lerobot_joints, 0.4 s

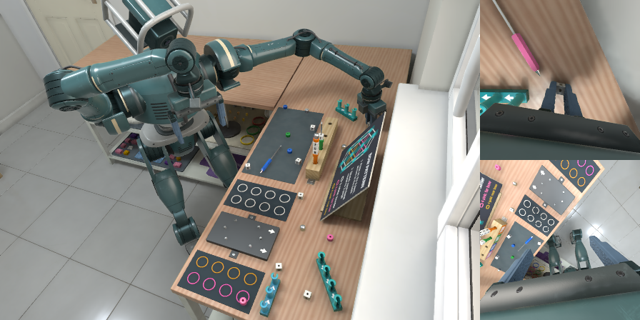R joints 134 13 -102 79 -48 97 -116, 416 -17 1100, 0 0 -100, 0 -100 0, 110. L joints 72 86 -83 74 84 -77 72, 378 646 777, 1 14 -99, 99 -13 0, 16. Torso joints 272. Base. Camera 1105 -186 1638, -68 25 -69, 46 88 -13
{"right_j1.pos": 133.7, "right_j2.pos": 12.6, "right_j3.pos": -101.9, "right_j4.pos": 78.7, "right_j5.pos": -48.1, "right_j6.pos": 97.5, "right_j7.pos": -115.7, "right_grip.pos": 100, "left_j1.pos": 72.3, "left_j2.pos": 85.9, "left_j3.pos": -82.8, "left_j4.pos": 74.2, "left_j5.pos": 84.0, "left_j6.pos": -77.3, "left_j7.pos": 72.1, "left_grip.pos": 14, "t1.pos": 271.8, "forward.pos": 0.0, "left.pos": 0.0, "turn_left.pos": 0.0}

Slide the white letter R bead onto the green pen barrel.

{"right_j1.pos": 133.7, "right_j2.pos": 12.6, "right_j3.pos": -101.9, "right_j4.pos": 78.7, "right_j5.pos": -48.1, "right_j6.pos": 97.5, "right_j7.pos": -115.7, "right_grip.pos": 100, "left_j1.pos": 76.1, "left_j2.pos": 89.3, "left_j3.pos": -77.7, "left_j4.pos": 88.2, "left_j5.pos": 81.7, "left_j6.pos": -84.6, "left_j7.pos": 72.7, "left_grip.pos": 0, "t1.pos": 271.8, "forward.pos": 0.0, "left.pos": -0.1, "turn_left.pos": 0.0}
